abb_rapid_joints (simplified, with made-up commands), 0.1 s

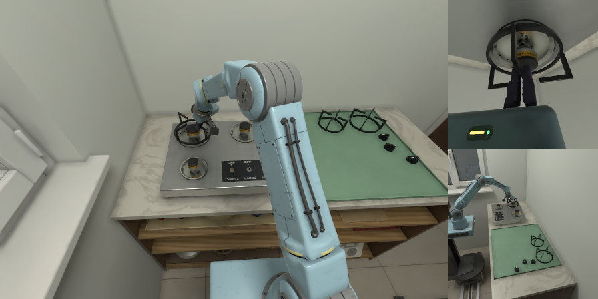R joints -15 41 9 84 -8 44 -37, 651 251 1015, 24 23 -94, -70 71 0, 4. Torso joints 554. Base. Camera 19 180 1542, 68 -4 -73, -5 -100 0
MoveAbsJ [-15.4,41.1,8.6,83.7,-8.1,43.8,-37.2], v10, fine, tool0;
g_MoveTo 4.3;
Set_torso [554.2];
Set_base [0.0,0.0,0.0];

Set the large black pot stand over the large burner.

MoveAbsJ [-15.0,41.8,9.0,84.7,-7.4,41.3,-36.9], v100, fine, tool0;
g_MoveTo 0.2;
